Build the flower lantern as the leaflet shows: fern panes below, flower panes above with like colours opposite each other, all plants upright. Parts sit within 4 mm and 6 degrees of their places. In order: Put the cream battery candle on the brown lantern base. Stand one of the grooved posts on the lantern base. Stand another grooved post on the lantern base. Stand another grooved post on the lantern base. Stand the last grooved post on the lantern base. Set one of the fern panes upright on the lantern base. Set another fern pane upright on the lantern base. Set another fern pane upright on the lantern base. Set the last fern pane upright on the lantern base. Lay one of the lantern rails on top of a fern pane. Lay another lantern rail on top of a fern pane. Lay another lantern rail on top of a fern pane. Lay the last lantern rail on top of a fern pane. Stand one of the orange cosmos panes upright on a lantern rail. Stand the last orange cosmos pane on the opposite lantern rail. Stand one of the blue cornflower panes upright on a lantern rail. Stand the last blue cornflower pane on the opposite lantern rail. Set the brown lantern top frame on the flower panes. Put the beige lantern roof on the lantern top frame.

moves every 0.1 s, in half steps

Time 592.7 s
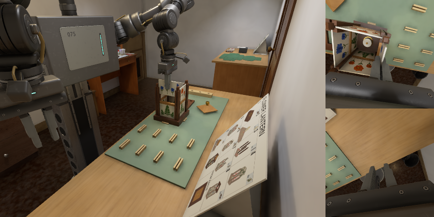C528 R439560326500600500432500427022e379479326 L507581454500600500453500412002e525482506

L500570500
L500544500
L500520500
hold
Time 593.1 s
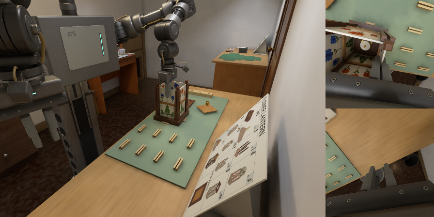C528 R439560326500600500432500427022e379479326 L507589454500600500453500412002e527489503

hold
hold
hold
L500500500500500500520
hold
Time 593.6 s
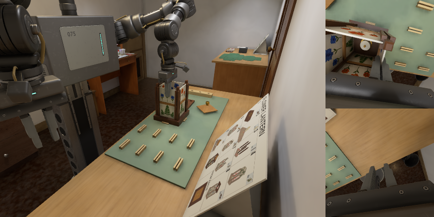C528 R439560326500600500432500427022e379479326 L507589454500600500453500412002e527489503

hold
hold
L499484502
L499456502
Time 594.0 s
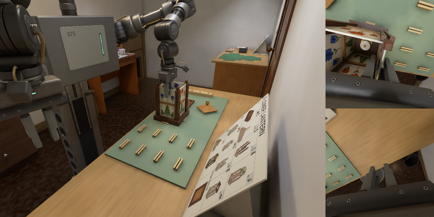C528 R439560326500600500432500427022e379479326 L507588454500600500453500412022e527489503

L503424507
L508402517e474430545
L517410543500500500534
L530438578
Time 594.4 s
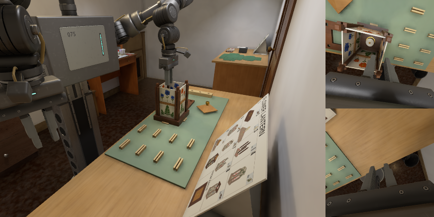C528 R439560326500600500432500427022e379479326 L508574456500600499453500412022e523477512

L542474603
L548500614502500501500
L547520613e498526614
L543532611
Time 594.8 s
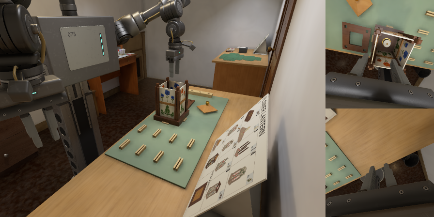C528 R440560327500600500432500427022e379479326 L517570478500600499453499412056e523479536

L541540607
L541548604
L541560600
L540570594e487560580
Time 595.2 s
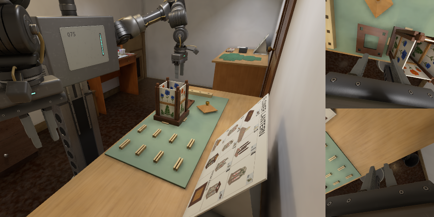C528 R439560326500600500432500427022e379479326 L525579498500600499453499412056e522490556

L537580585e487560566
L531588576
L525596563e492578548
L520604549e497582534
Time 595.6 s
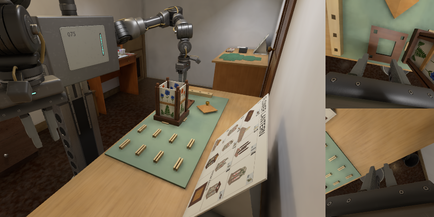C528 R439560326500600500432500427022e379479326 L531594512499600500453500412056e519503568

L514602536e499576523
L508584520e502562508
L504556508e503542499
hold
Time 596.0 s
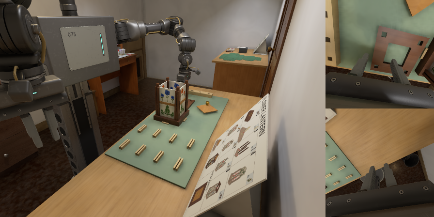C528 R440560327500600500432500427022e379479326 L534613519500600500453500412056e520516571

L498506499
hold
hold
L500520500
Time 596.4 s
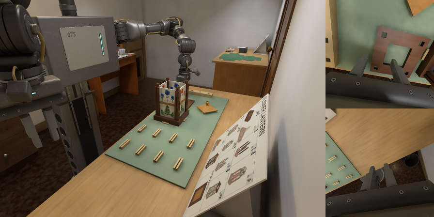C528 R439560326500600500432500427022e379479326 L533614519500600500453500412056e520516571

L501540498
L500554500e508534491
Re501500498 L502552501e504536493
L502538501
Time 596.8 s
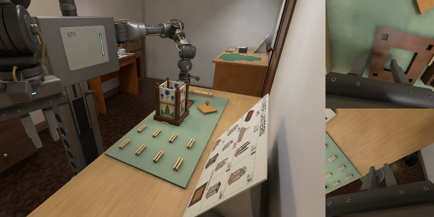C528 R439560326500600500432500427022e379479326 L534623519500600500453500412056e521522569

L500520500
hold
hold
hold
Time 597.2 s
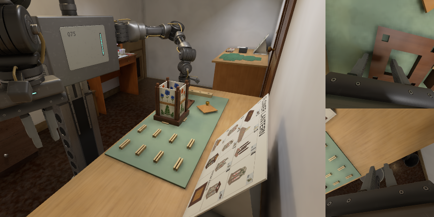C528 R439560326500600500432500427022e379479326 L534625519500600500453500412056e521523568

L500500500500500500460
L500500500500500500460
L500500500500500500460
L500500500500500500462
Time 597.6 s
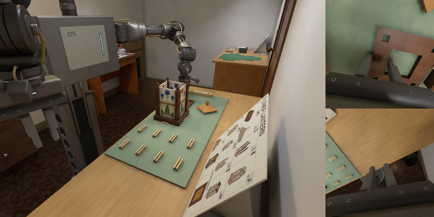C528 R439560326500600500432500427022e379479326 L534625519500600500453500412038e521523568

hold
hold
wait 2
L500470500
L500436500
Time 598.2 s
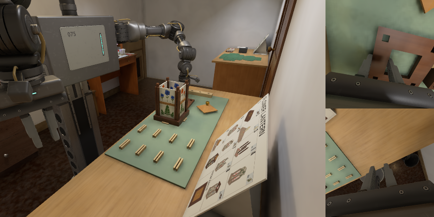C528 R440560326500600500432500427022e379479326 L534622519500600500453500412037e521522569

L500402500
L497386501
L500376500e484450520
L501376498e487434508
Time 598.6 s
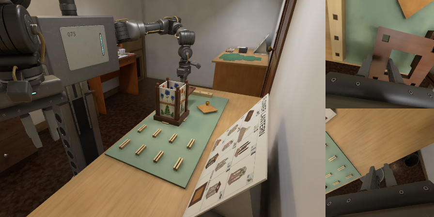C528 R439560327500600500432500427022e379479326 L534600519501600500453500412037e517515574

L500378500e486428507
L499376497e484420502
L495378489e484412492
L489384473e488406478
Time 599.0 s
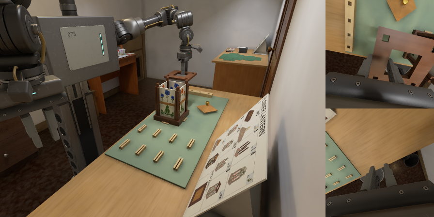C528 R439560327500600500432500427022e379479326 L533576518500600500453500412037e514500574

L479404445e496402452
L469428417e507408428
L462462395e520428410
L459486386e528448398
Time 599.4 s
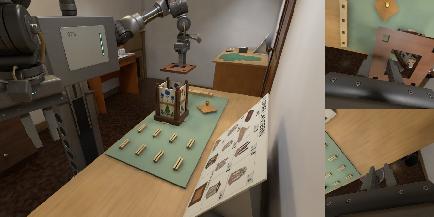C528 R439560326500600500432500427022e379479326 L527564501500600501453501411037e515482562

L457510384e533466390
L461520389
L468524408
L474522432
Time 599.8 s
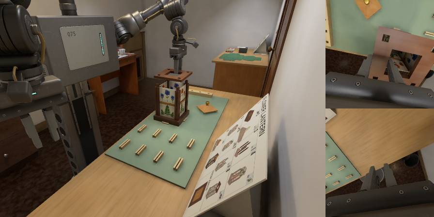C528 R439560326500600500432500427022e379479326 L520568482500600501453501412037e521477541

L485514461
hold
hold
hold
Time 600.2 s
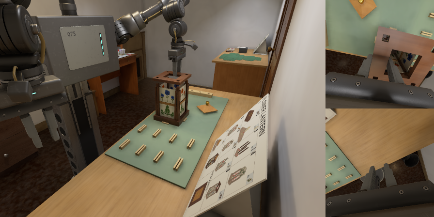C528 R439560327500600500432500427022e379479326 L519569479500600500453500412037e523478536

hold
L499514497
L499530497
L500542500
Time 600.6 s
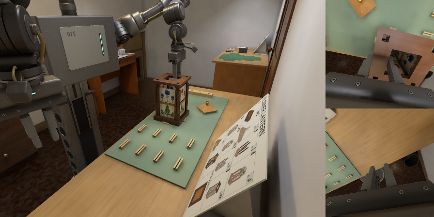C528 R439560326500600500432500427022e379479326 L519573478500600500453500412037e524480535

L502540501
L501528503
L499514502
hold
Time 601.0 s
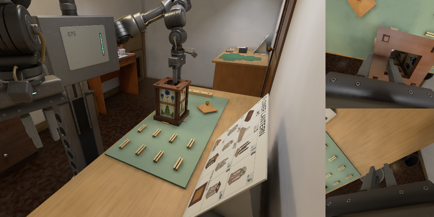C528 R439560326500600500432500427022e379479326 L519578478500600500453500412037e526483534

hold
L500500500
hold
hold
L500502500500500500519
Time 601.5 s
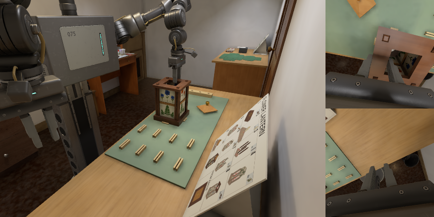C528 R439560326500600500432500427022e379479326 L519578478500600500453500412037e526484534

hold
hold
hold
hold
hold
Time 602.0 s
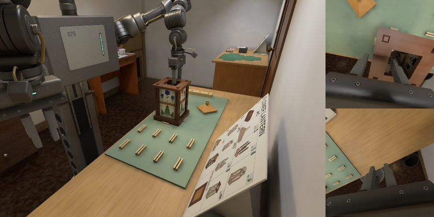C528 R439560326500600500432500427022e379479326 L519578478500600500453500412056e526484534

L499484502
L500456500
L518434502500502500484
L548428508500506500500
